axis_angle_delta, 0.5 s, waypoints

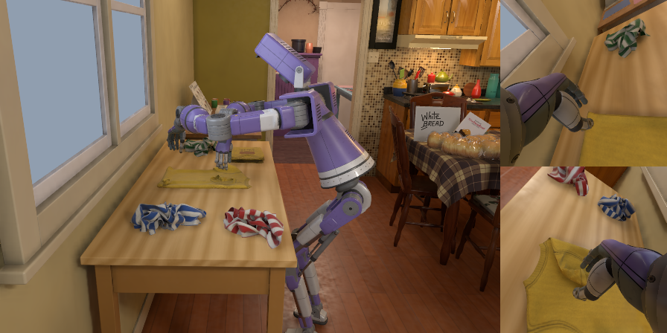R 401 124 885, 1 -24 -97, -7 97 -24, 45, tips 15 17 124, 21 77 126, 4 77 126, -13 78 121. L 654 125 928, 4 -3 -100, -82 57 -5, 33, tips 15 -23 124, 21 -70 125, 4 -71 125, -12 -72 121. Base. Camera -322 1801 1450, 33 -90 -30, -94 -35 2

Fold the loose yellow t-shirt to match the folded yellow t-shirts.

right position: -0.8 3.2 -5.0; rotation: -0.89 -0.14 0.43 4.7; thumb: 0.0 0.0 0.0; index: 0.0 -0.1 0.0; middle: 0.0 -0.1 0.0; ring: 0.0 0.0 0.0
left position: 0.8 -0.1 -2.5; rotation: 0.01 -0.07 -1.00 5.4; gripper: 3.2; thumb: 0.0 0.0 0.0; index: 0.0 0.0 0.0; middle: 0.0 0.0 0.0; ring: 0.0 0.1 0.0
